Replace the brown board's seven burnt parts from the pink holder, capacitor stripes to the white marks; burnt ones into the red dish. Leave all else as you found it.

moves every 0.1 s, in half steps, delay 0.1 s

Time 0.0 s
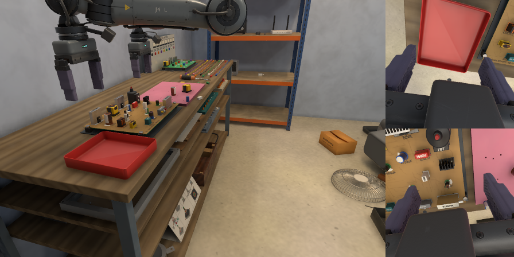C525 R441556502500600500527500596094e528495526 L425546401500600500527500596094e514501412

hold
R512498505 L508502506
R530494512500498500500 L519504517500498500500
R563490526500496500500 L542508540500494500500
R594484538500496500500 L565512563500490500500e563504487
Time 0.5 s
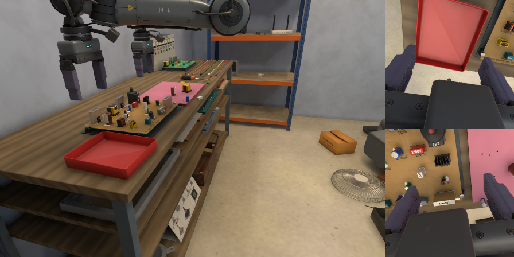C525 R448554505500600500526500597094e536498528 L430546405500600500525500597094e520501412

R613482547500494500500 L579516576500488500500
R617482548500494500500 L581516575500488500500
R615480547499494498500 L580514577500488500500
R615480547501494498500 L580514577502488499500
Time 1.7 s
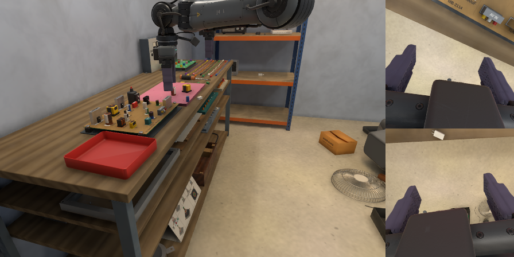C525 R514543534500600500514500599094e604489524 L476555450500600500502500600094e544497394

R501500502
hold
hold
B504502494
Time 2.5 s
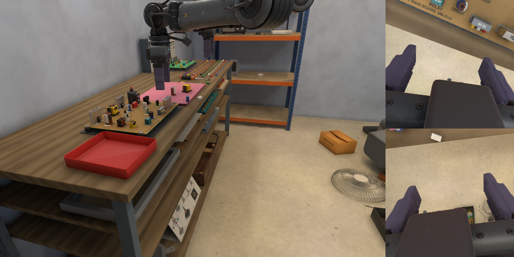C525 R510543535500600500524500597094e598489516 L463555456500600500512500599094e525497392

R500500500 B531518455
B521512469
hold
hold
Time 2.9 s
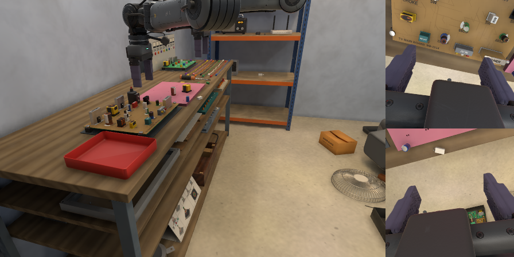C525 R504543536500600500534500594094e591489509 L449555462500600500522500598094e506497393

hold
hold
hold
hold
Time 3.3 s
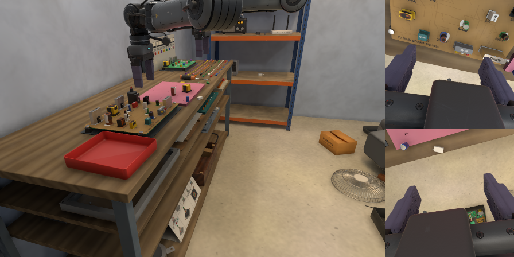C525 R505543536500600500533500594094e591489509 L451555462500600500521500598094e507497393

R501500504500500500460 L501498502
R503504518501506498460 L501490510500506500500
R509514539503514495460 L503484524500514500460
R517538574506522490460 L506496552500526500460
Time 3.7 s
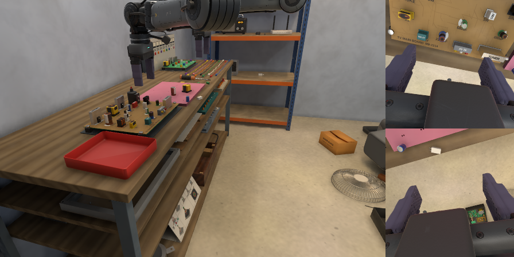C525 R506544540502600501538498592077e590489509 L451553464500600500526500597094e505497393

R523564606509532487460 L511518576500540500460
R525576620510536491470 L511540590500548500500
R525580620509536495500 L513556592500550500500
R524584616504536501500 L513564586502546499460
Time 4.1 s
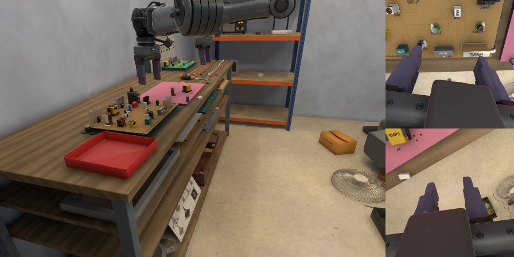C525 R511560565510599505560490579033e582494515 L454561483500600499557501582064e498501405

R522584616502538506500 L510566574502538499461
R520584615499538511500 L507564546502524499500
R518580609496534514500 L503558520502512499500
R514560579496526514500 L501542504
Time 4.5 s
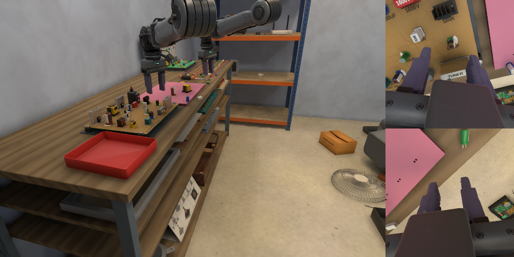C525 R516579591504600501580496559033e562500518 L455576494500600500573500569043e497501416

R510538549498516509500 L500524500
R505518524
R502504508502502499500
R500500500 L500500500
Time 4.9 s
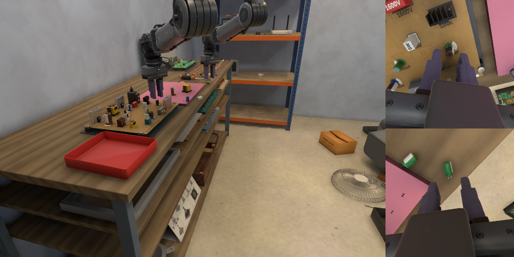C525 R517584597500600500585500553033e557501522 L455579494500600500573500568025e497501417

hold
R500500500500500500492
R500506500 L498506501
R500516500 L498514501
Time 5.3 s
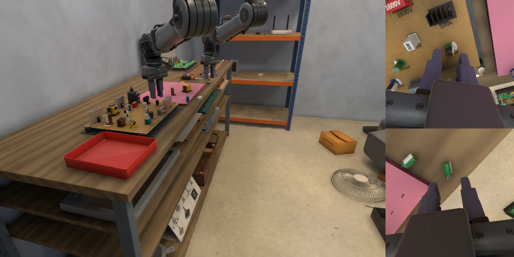C525 R517585597500600500585500553033e557501522 L455579494500600500573500569025e497501417

R498530501500502500500 L500524500
R498538501 L500534500
R500532500 L500528500
R500520500 L500518500
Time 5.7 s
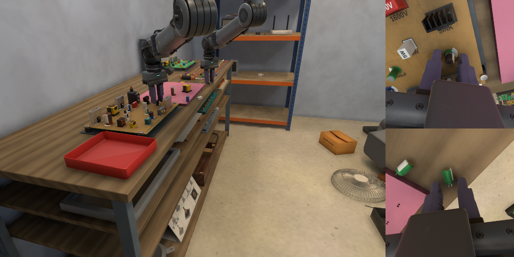C525 R517592597501600500585500552025e556501525 L455585494500600500573500569025e497501419

R500508500
hold
R500500500501500502475 L498500501500500500475
hold
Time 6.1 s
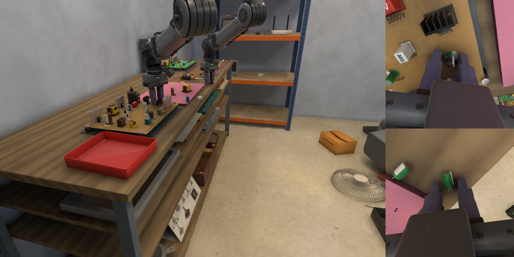C525 R516593597500600500585500552025e556501525 L455586494500600500573500569025e497501420

L500500500
hold
hold
hold
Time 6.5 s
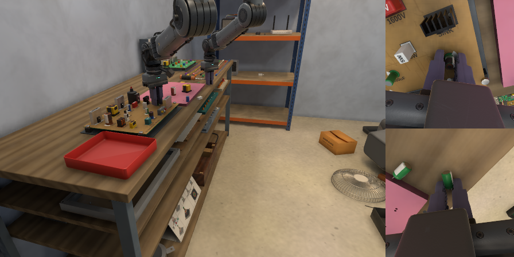C525 R516593597500600500585500552011e556501525 L455586494500600500573500569012e497501420

hold
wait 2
R500496500 L500494500
R500492500 L500488500
R500486500 L500478500
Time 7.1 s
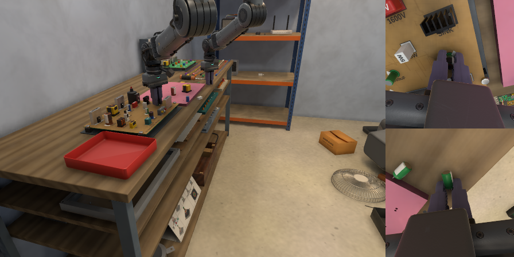C525 R516592598500600500585500552011e556501524 L455585494500600500573500569012e497501419

R502480499 L500472500
R500482500 L500476500
R500490500 L500486500
L500494500
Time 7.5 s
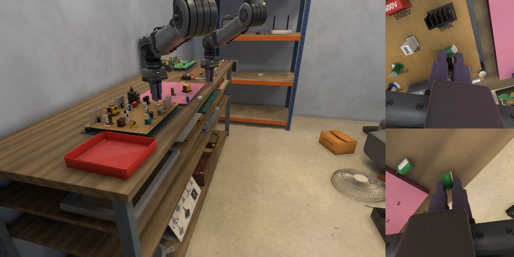C525 R517589597500600500585500552011e557501523 L455580494500600500573500569012e497501418

hold
hold
hold
Re511500509
Re519498517
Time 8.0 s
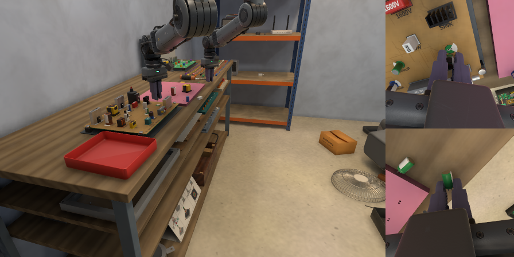C525 R516589597500600500585500552011e558501524 L455580494500600500573500569012e497502418

Re522498521
R500500500e523498523
Re522498527
R497496497501498502500e517496518 L496492493
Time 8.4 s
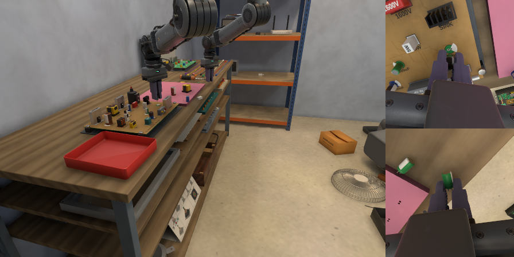C525 R517589597500600500585500552011e563501529 L455580494500600500573500569012e497502418

R492488488499496504500e509498495 L491476475500498500500
R481476470501490510500 L481470447498494501500
R464454446505482517500 L468482414498492501500
R451436429508476523500 L459494391500490500500
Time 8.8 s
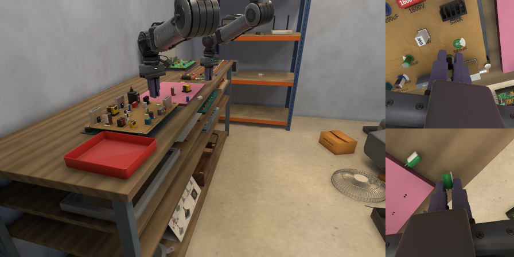C525 R513584593494600501582504557011e565500522 L452575486500600500571500571012e500501410

R449428421510472520500 L457498381500490500500
R449426421511472518500 L458500385500488500500
R445424422514472515500 L458500387500488500500
R444426420514472515500 L458500385498490501500
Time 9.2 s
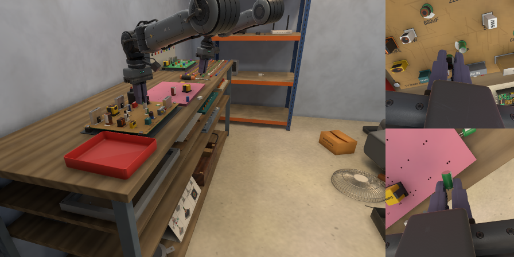C525 R502568575479597507567510573011e573496508 L443575460501600500564499576012e513498405

R446428419515472517500 L455500384499490502500
R443436420517472522500 L455500384499488502500
R442458419516472527500 L458500385498488501500
R443478416515472531500 L459508389500490500500
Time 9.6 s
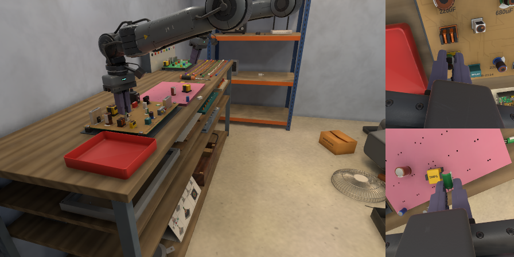C525 R490553557463592512549508587011e591489512 L433575434500600500558500582012e518498411

R443488416516472535500 L459522397500490500500
R444494418519474538500 L468538415498492501500
R444494418522476542500 L481552453498494501500
R442492419523476545500e504492478 L493554483
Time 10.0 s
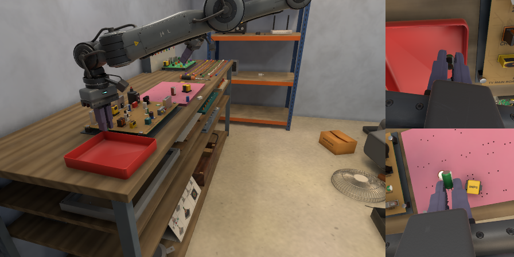C525 R477550538437577513527507596011e598485512 L426581413500600500552500585012e511500415

R443492420522478550500 L499540498
R441490417524478556500 L500524500500500500515
R443486416525480560500
R444484418526484563500 L499504502
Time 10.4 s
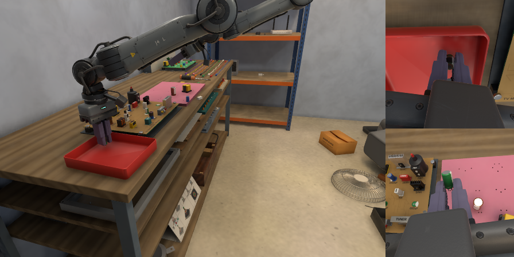C525 R465548520411544511510496599011e595486510 L426589412500600500552500586012e509500414

R446484417528488563500
R450484416529492558500
R455484419528494555500
R462490432525498545500 L500492500
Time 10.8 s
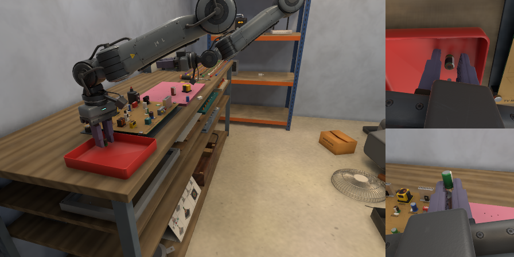C525 R454545501400497507508479597011e578495509 L426589413500600500552500586027e509500414

R473502456516500529500 L500474500
R487510477508500514500 L502450499
R498508492 L502426501
R500504500 L504410505498498501500
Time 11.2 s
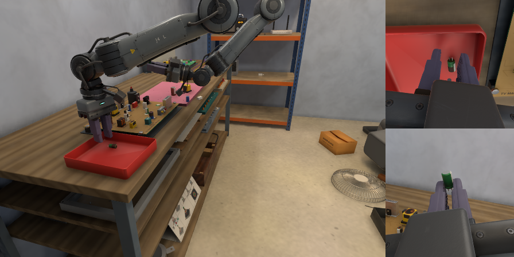C525 R449545492403477505512470595011e567498508 L426581413500600500552500586027e513499416

R500502500 L508406521495490504500
L512410536491480507500
L516422551484472509500
L522432563478468512500
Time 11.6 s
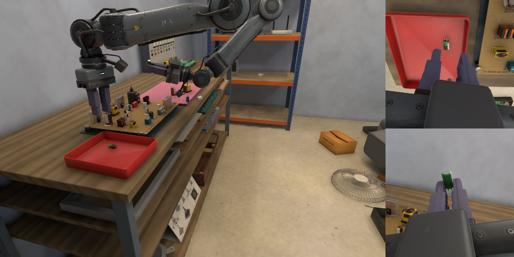C525 R449545492403477505512470595011e567498508 L427561418496600494542507591027e518497405

L528436569479466514500
L534430584484460517500
L539424595487454520500
L542432600498450521500
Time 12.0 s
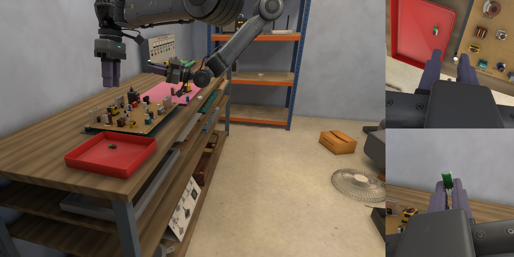C525 R449545492403477505512471595011e567497508 L434545436488597477513524596027e494492378

L545448610514446521500
L548472621535446515500
L546492628553448510500
L547502630567450502500
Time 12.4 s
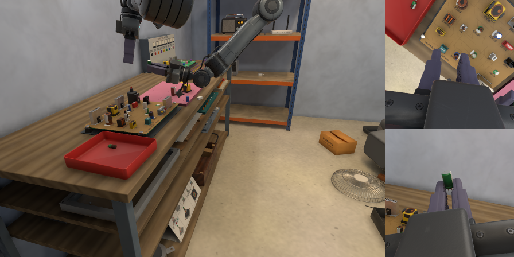C525 R449545492403477505512470595011e567497508 L443535461482598487472508596027e484494385

L547502630576452497500
L537498604561460495500
L523498568538472496500
L508500535520486498500
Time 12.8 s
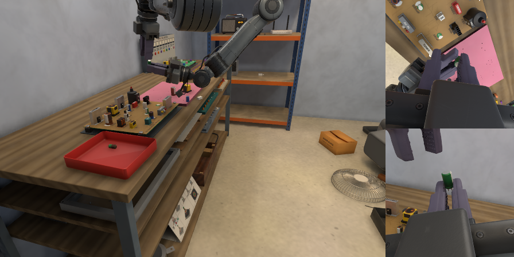C525 R449546492403477505512470595011e567497508 L452535485482595527443468575027e502497392

L503500512
hold
L498500501500500500500
hold
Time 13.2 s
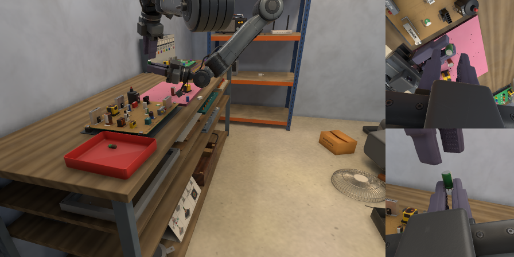C525 R449545492403477505512470595011e567497508 L452535488481593531440463571027e504497393

hold
L500506500
L501512502501500498500
L498520507
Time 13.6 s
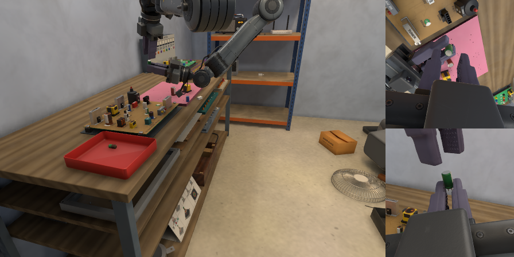C525 R449545492403477505512470595011e567498508 L452536488481593531440464571027e507497394

L497530511
L494528508
L495516505500500500473
L499508502
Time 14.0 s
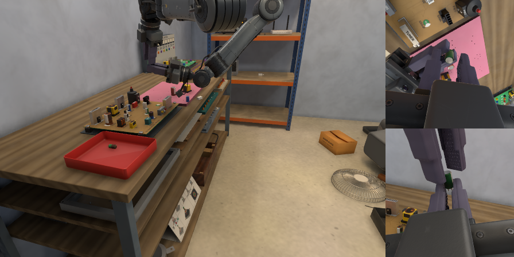C525 R449545492403477505512470595011e567497508 L451541490482593532439464571027e511498399

hold
hold
hold
hold
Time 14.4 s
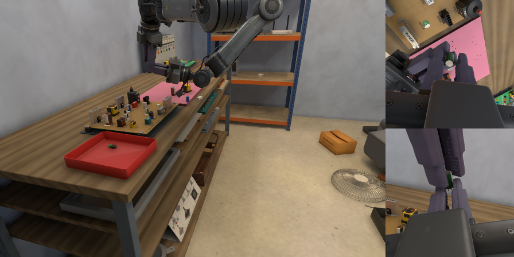C525 R449545492403477505512470595011e567497508 L451542491482593532439464571012e511498399

R500500500500500500514
hold
hold
hold
hold
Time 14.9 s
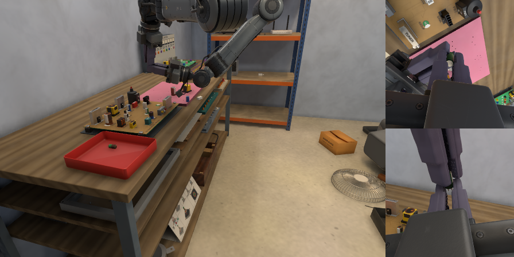C525 R449545492403477505512470595025e567498508 L451542491482593532439464571012e511498399

hold
hold
R508502500 L500498500
R520504498 L501494498
R539510498 L503488495
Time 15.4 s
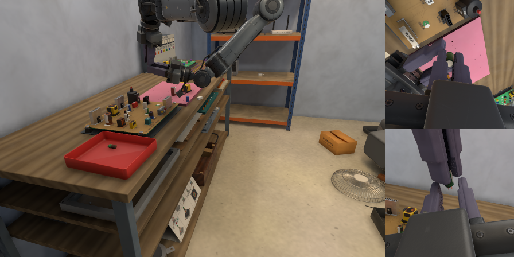C525 R451546492403477505512470595025e568497508 L451541490482593532439464571012e511497398

R555514497 L505486495
R558516509492498492500 L503490497
R553516527481498483500
R544516554466498468500
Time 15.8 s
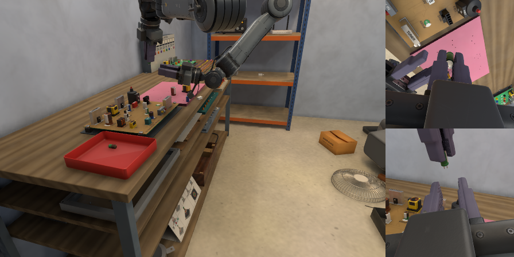C525 R463549494401484506510477597025e579494509 L452539490482593532439464571012e510497397

R535516580450498454500 L501506502496502499500
R530514591442502448500 L507530510479512493500
R530514593439508444500 L512554520463522485500
R531514595441516444500 L512570520457524481500
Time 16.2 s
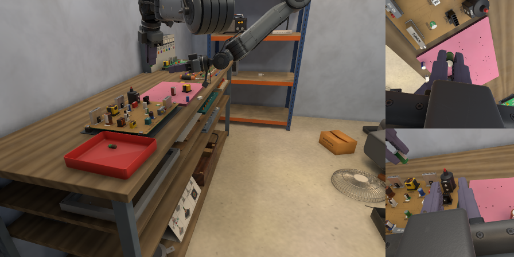C525 R470553513404526505510515598025e597486511 L453546491489598519444479580012e499500401

R535514596445522445500 L514578519462524482500
R538516591447528444500 L511582511476516488500
R538516591449534444500 L503582503490506494500
R539514589453538443500 L499580498
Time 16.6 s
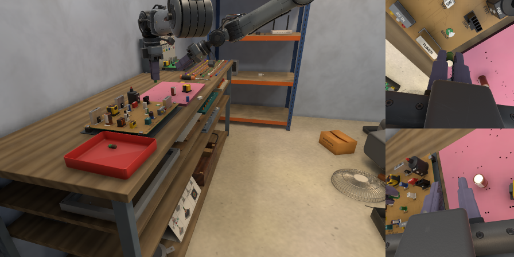C525 R478556535425566505542542580025e600484514 L455564494501600499453501588012e495501414

R540512591457542441500e460532528 L500576500
R540512591465546443500e434544518 L498558501
R539516587472546445500e402554500 L499536498
R541536586476550444500e373556492 L499524498
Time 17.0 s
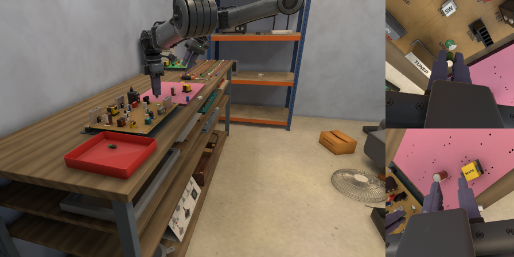C525 R487558555461592503581533548025e586493517 L455577494501600500453501588012e497502417

R541564588482554443500e367548506 L500520500
R532566572486546450500e400532528 L498518501
R524550547492532465500e441516541 L500512500
R513530525497518480500e476506534 L502506499
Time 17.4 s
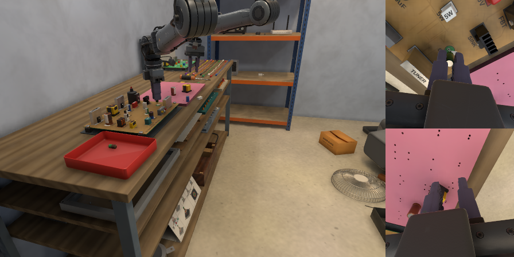C525 R494570571496600500599504514025e565500521 L455581494500600500453500588012e497501419

R507512509
R499502498499500498500
hold
R498500501
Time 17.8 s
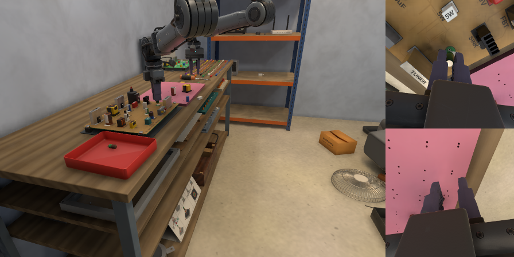C525 R495572572500600500599500512025e564500523 L455581494500600500453500588012e497501419

L500502500
L498504501502502499500
L498506501
L500508500
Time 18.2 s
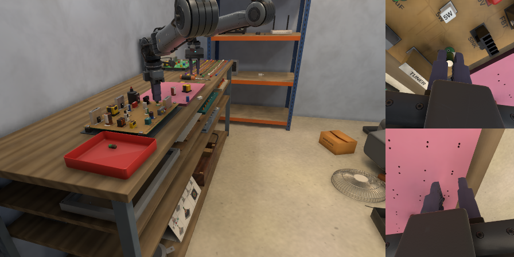C525 R495572572500600500599500512025e564500523 L455582494501600501454500589012e498501419

L502508499
L500506500
hold
hold
